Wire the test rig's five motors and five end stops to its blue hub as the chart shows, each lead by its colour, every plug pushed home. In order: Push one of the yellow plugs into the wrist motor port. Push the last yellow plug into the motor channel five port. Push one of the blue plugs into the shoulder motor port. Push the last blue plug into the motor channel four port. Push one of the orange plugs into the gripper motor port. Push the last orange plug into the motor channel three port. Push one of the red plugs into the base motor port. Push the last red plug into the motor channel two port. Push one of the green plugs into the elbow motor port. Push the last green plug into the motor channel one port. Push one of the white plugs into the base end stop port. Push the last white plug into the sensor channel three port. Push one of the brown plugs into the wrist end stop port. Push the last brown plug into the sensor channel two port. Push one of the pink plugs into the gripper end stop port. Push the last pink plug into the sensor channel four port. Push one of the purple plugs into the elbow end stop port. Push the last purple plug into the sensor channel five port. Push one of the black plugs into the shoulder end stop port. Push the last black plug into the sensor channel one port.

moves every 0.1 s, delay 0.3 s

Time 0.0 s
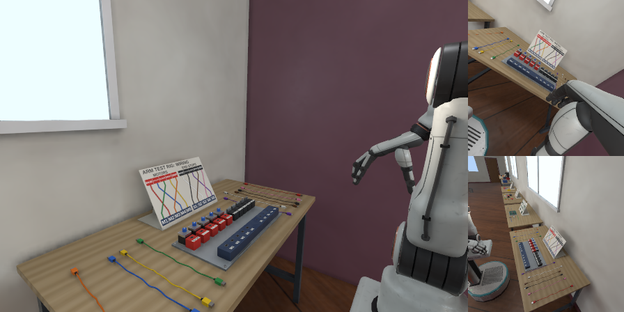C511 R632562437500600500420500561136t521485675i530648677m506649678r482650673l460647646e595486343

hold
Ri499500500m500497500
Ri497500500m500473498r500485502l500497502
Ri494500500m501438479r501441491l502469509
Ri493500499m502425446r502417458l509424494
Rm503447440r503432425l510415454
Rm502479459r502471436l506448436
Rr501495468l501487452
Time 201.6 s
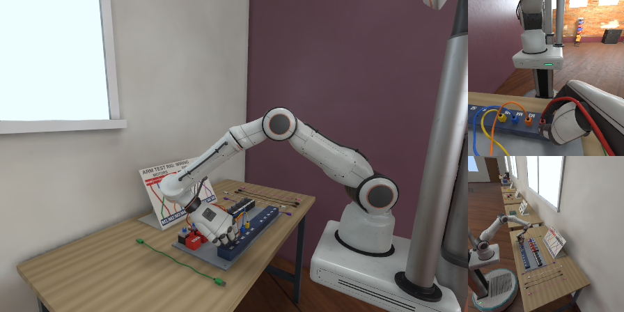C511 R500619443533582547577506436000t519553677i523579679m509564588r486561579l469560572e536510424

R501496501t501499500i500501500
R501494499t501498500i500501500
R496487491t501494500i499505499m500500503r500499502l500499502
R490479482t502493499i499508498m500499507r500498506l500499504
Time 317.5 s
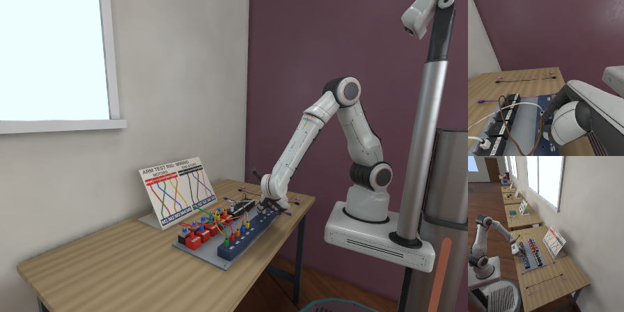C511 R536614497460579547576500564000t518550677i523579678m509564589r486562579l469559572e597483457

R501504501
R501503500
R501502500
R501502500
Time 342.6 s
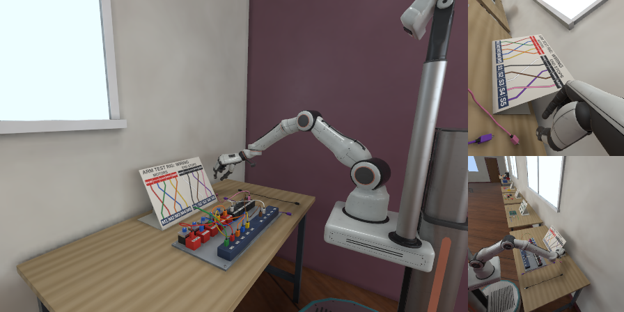C511 R475604593459588525412468465009t521545676i522588679m509562606r486557594l470555585e592510523

hold
hold
hold
hold
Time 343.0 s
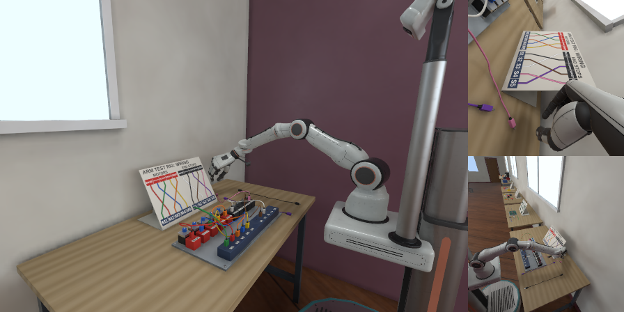C511 R470608598466587537416490446009t521545676i522588679m509562606r486557594l470555585e585520525

hold
hold
R500499498
hold
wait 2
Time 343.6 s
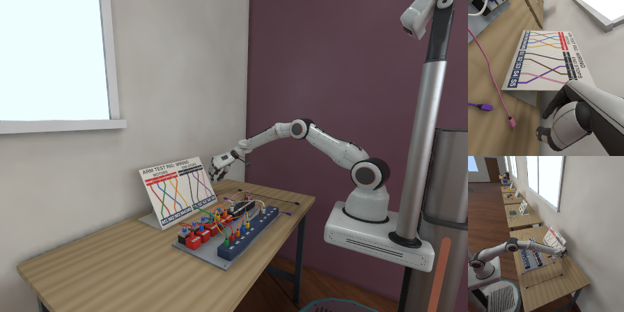C511 R470608598466586537416490447009t521545676i522588679m509562606r486557594l470555585e585520525

R505513495500499500500
R509527492501498500500
R510539491
R507540493500499501500
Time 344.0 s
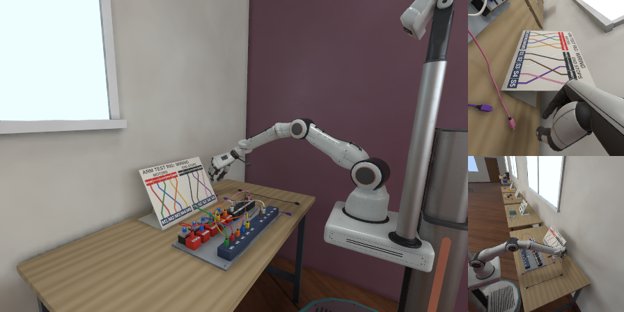C511 R470608598466586537416490447009t521545676i522588679m509562606r486557594l470555585e585520525

R505535495
R503524499
R501515499
R501513499
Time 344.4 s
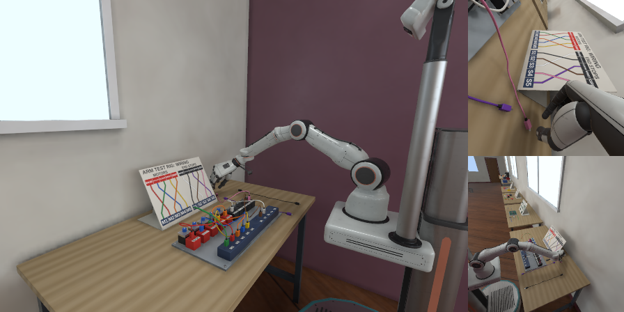C511 R473623594465586537417490445009t521545676i522588679m509562606r486557594l470555585e584522526

R501507499
hold
Rt503499502
Rt503498502
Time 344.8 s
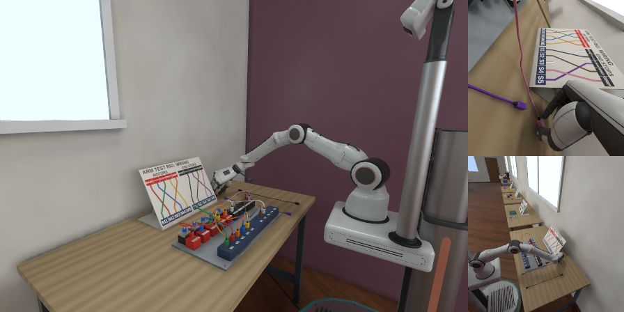C511 R473631594465586537417490445008t520546676i522588679m509562606r486557594l470555585e583526527

Rt503499501i500496499
Rt502504501i500494500
Rt502505500
Rt502505500i500495500
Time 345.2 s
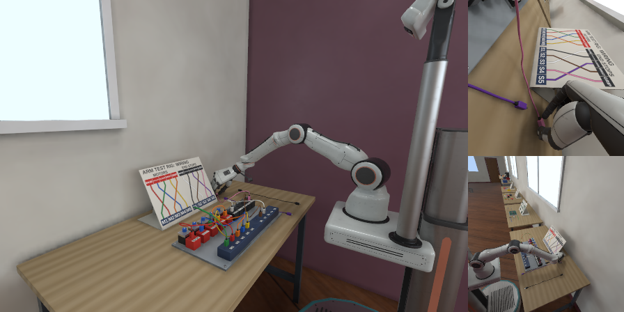C511 R473631594465586537417490445007t519547676i522588679m509562606r486557594l470555585e583526527

Rt503504499i501496499
Rt504510497i502490496m500500497r500501497l500501498
Rt505516495i503485494m500499495r500500496l501500496
Rt505519494i502485494r500500496l501501496
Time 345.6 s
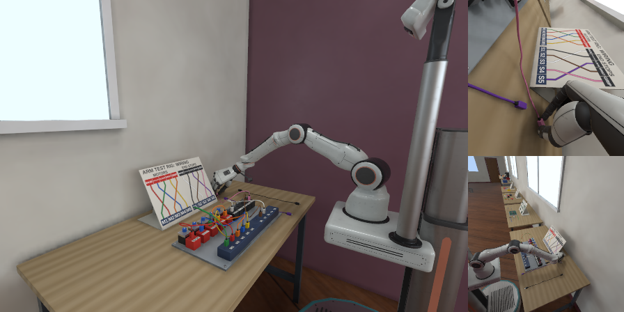C511 R473631594465586537417490445002t518549677i522583679m509562606r486557594l470555585e583526527

Rt506518495i502487496m500500495r500500496l501501496
Rt507517495m500500495r500500496l501501496
Rr500501496
Rm500500496r500501496l500501497
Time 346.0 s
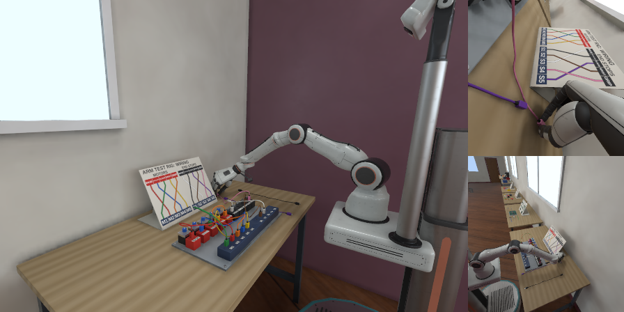C511 R473631594465586537417490445000t517550676i524579677m509561602r486557591l470556582e583526527

Rm500500496r500501496l500501497
R500501500t508520494i502485495m500500496r499501496l500501497
R500492504500499500500t508521493i502484494m500500496r499501497l500501497
R499482511500497500500t508522493m500501497r499501497
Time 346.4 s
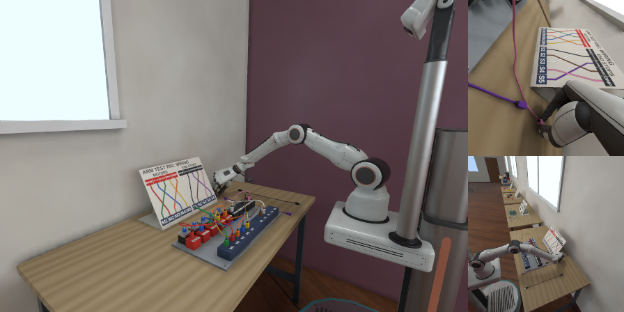C511 R473631594465586537417490445000t517551676i524579677m509562596r486558585l470557577e583526527

R498480520500495500500m500501497r500502498l500501498
R498486527499493500500t506520494i502486495m500502498
R499495526499494500500t507522493i503484494r500502499
R500503520500496500500
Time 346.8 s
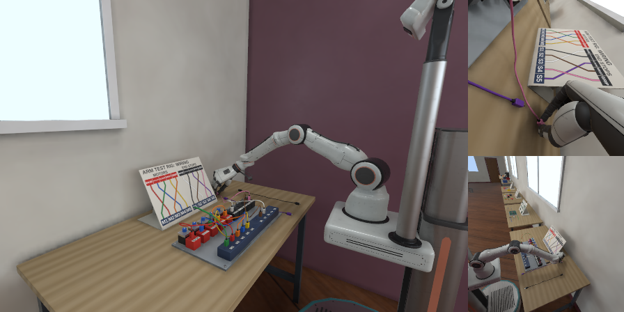C511 R473628596464586537418490443000t519551676i523579678m509562591r486559581l469559573e584527528

R499510513
R499514509500499501500
R500512506500499501500
hold
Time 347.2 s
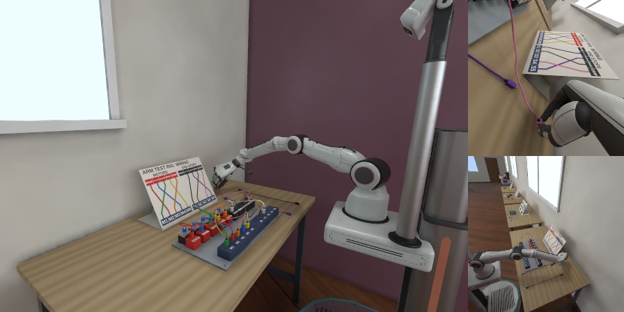C511 R472625606462586533423490437000t519551676i524579678m509564589r486560579l469559572e584542534

R500500500t506519493i501486494
Rt506513496i500492497m500500499
Rt506510497i500495498
hold
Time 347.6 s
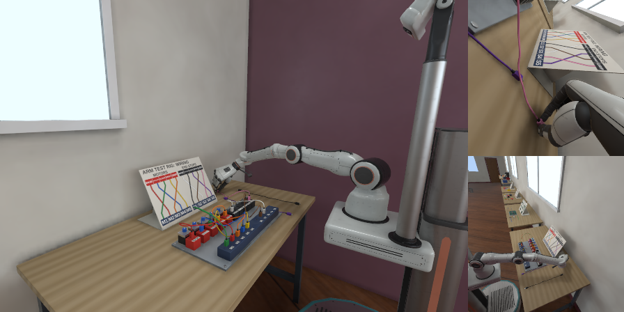C511 R472631609461586532425490435000t519551676i524579678m509564589r486561579l469559572e584553536

R501499499t503510497
Rt501508498
Rt500503499i500497499
Rt500499500i500501500
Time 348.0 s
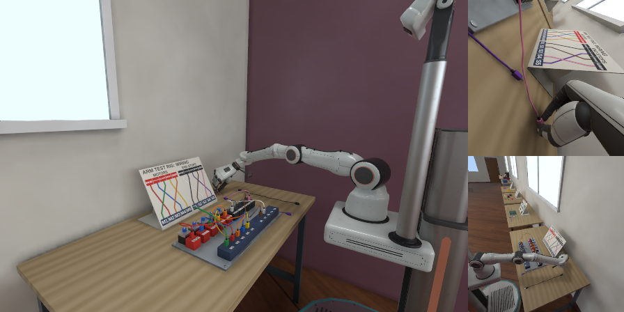C511 R472630609461586532425490435000t522551676i523581678m509564589r486561579l469559572e584554536

hold
Rt501499500i500502500
Rt501498500i500502500
Rt500496500i499504500
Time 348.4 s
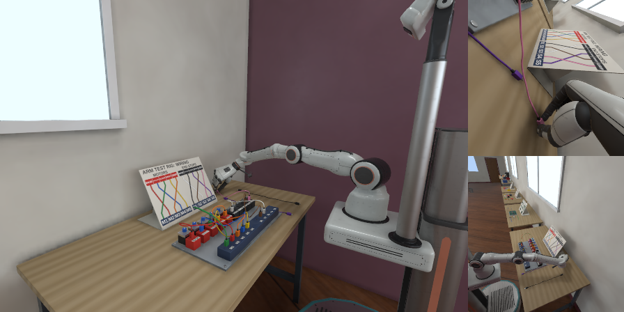C511 R472630609461586532425490435002t522550677i523582678m509564588r486561579l469559572e584553536

Rt500495500
hold
Rt501497500
hold
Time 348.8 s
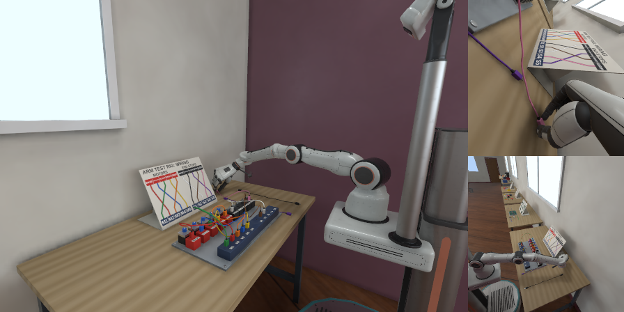C511 R472630609461586532425490435005t522548676i523585678m509564588r486561579l469559572e584553536

hold
Rr501500500l499500500
hold
R501498499t501500500
R501490499r499500500l501500500
R500479500501500501500
R493468508506501505500t500501500m500498507r499500504l501500504
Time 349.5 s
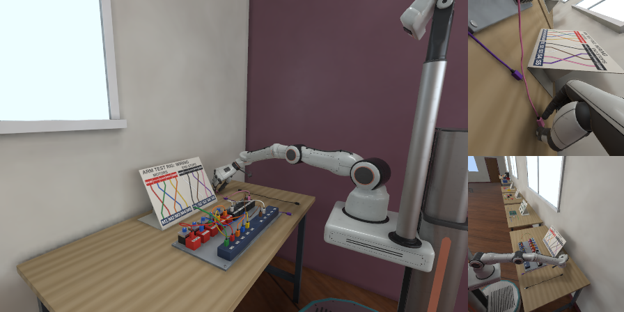C511 R472630609461586532425490435010t522544676i522587678m509564588r487561579l468559572e584553536

R485464516512502511500t499501500i500501500m500499505r500498505l501499505
R480464521516503515500m500499510r500497510l501497509
R479466523517504516500r500499506l501498505
R482474520515503513500m500500504r500500505
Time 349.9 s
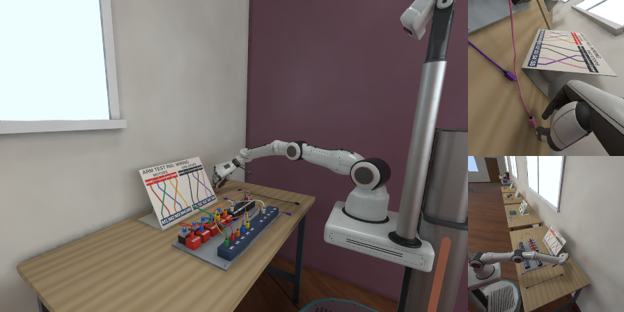C511 R470623611458584536425490435009t522544676i522587678m509563590r486561580l468559573e584548536

R487481515511502510500m499500503r500500503l500500502
R493490508507501506500m499500503
Rr500500503l500500502
Rm500500503r500499502l501500502
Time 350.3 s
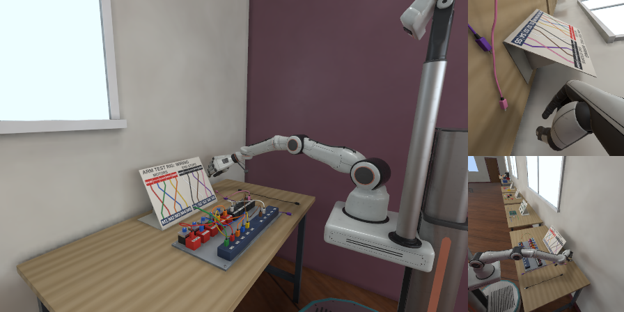C511 R461608622446563555424490436008t521545676i522588678m509562599r486558589l469557580e584540534

Rm500500503
Rm500500503l501499501
R504502496500504501500l500499501
R509506492500509501500
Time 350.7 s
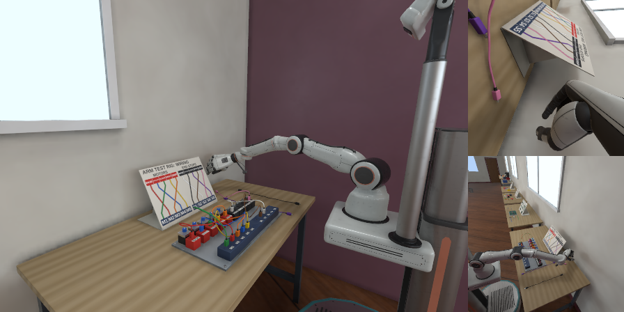C511 R459605625443557559423490436008t521545676i522588678m509562602r486558593l469557583e584540534

R512509488500512501500
R515518483500511500500l501500500
R518529477500509500500m499500500
R519537473500506500500
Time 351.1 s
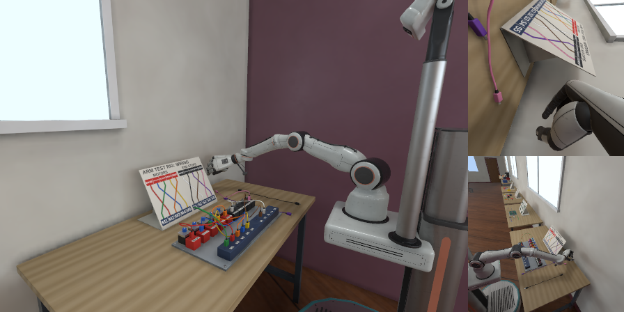C511 R461607624447557563420489441008t521545676i522588678m509562605r486557593l469556584e584534532

R518540472
R514536477i501500500
R509527484
R505520490
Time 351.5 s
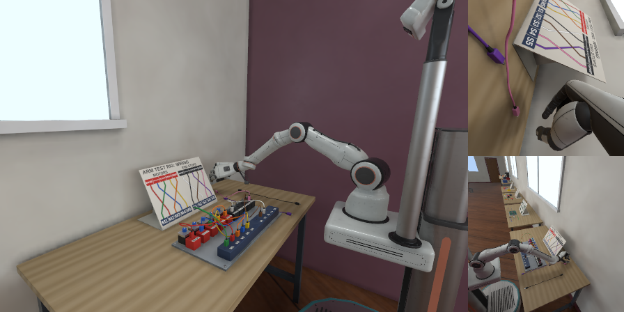C511 R468618615455557569413488453008t521545676i522588678m508562605r486557593l470556584e584524527

R502517495
R500510499
R501506500t504499501m499500500
R501505500t505498501
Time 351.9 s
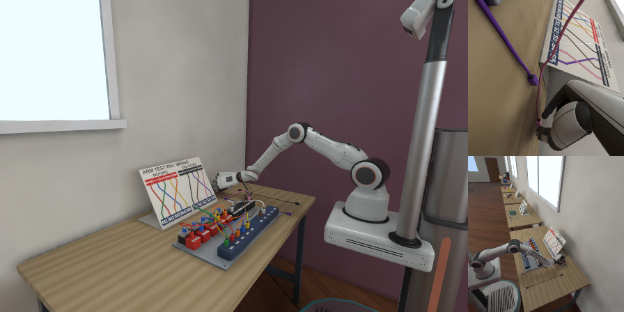C511 R472631607456556570412489453008t521545676i523588678m508562605r486557593l470556584e583525526

Rt505502500i500497499m500500499
Rt505505499i501494498m501500496r500500496l500500497
Rt505511498i501489497m501500495l501500496
Rt506516496i502485496m501500495r500500496
Ri501486496m501500496r500500496l501501496
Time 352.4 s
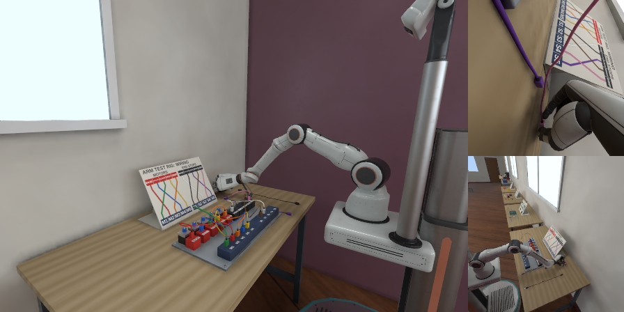C511 R472633607455556570412489453007t517546676i523587678m508562605r486557593l470556584e582526526

Rt504511497i501487496m500500496r500500496
Ri502487496m500500496r499501496l500501497
Rm500500496r499501496l500501497
Rt505512496i503485495m500500496r500501496l500501497
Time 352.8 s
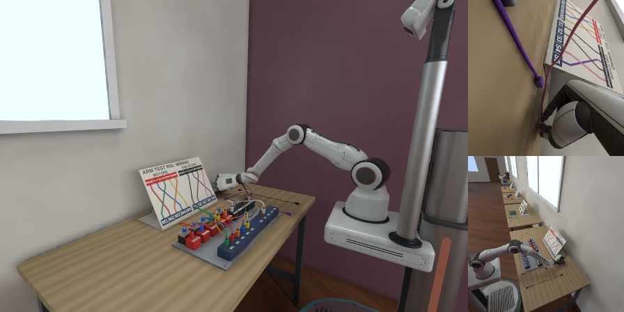C511 R472633607455556570413489453000t518553675i523582677m509562599r486557588l470556580e582527527

R504495499t505517495i503481493m500500496r500501496l500501497
R507482497i503480493m500500496l500501497
R510464494498502501500i503481493m500501497r499502498l500501498
R513452490495505504500t504518494i503484494m500501497
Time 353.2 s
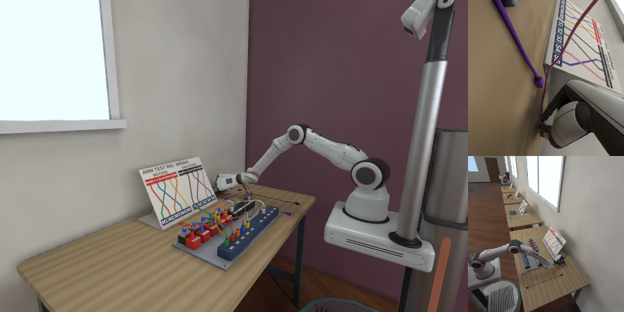C511 R472633607455556570413489453000t518553675i523582677m509562593r486558583l470558575e582527527

R517444483490509509500t504520493i503483494r499502499
R520438477485513514500
R522435474483516516500
R523434474482517517500
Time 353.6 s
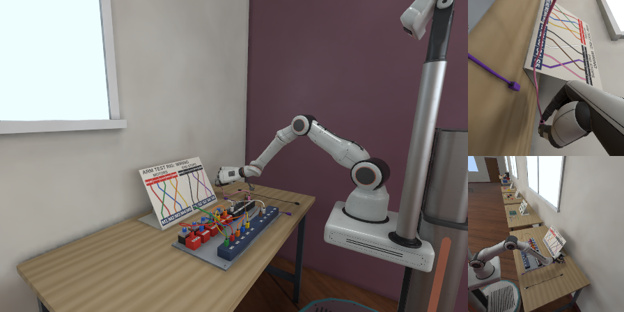C511 R477618603456558569411482458000t519552675i523580677m509564589r486559580l469559573e586515523

R526436472481518518500
R528440469480518520500
R531446464478520522500
R534453462476521523500
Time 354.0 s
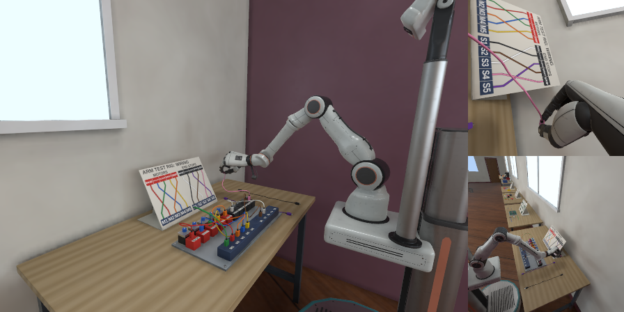C511 R486591591456563564413452487000t518552675i523580677m509564589r485560580l469559572e597494509

R536461461476521523500
R536468461476521523500
R535477461477521522500
R535485461477520521500
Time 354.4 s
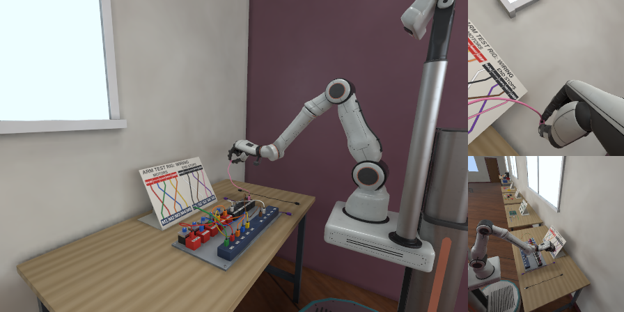C511 R499569575450566556438428531000t518552675i523580677m509564589r485560580l469559572e611479490

R535491461477519519500
R534497462477518518500
R534504462477518517500
R533511463477519515500
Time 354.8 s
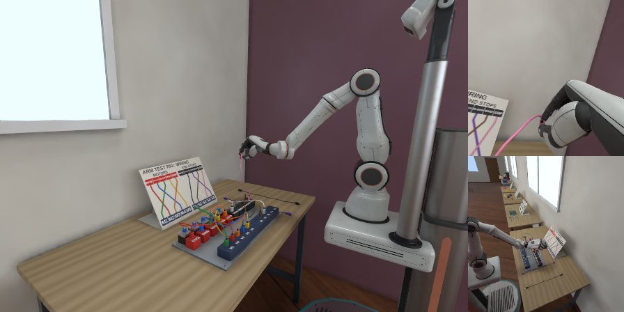C511 R514560557443565550479430568000t518552675i523580677m509564589r485560580l469559572e627472474

R532518463477519512500
R530525464477519509500
R529535464477520505500
R527545465477521501500
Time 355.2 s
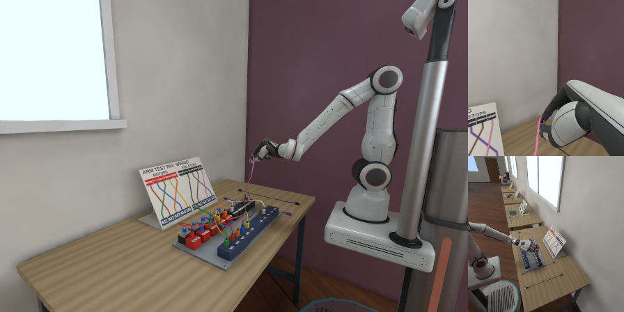C511 R528563539438564545517455588000t518552675i523580677m509564589r485560580l469559572e639471467

R526552465478521498500
R525555466479521497500t505521493i503480492r500501499
R518558476484515497500
R508561489491507498500
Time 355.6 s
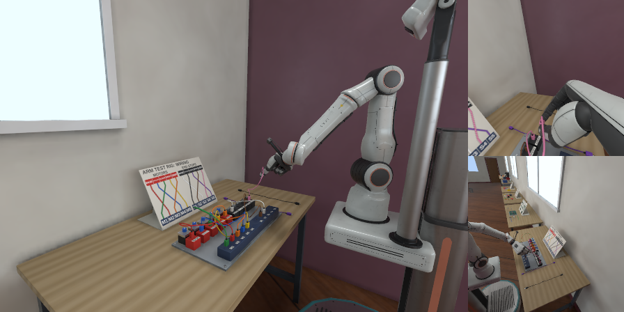C511 R540580523445573541548486587000t518552675i523580677m509564589r485560580l469559572e640471467

R502552498496502498500
R501538500
R501520500
hold
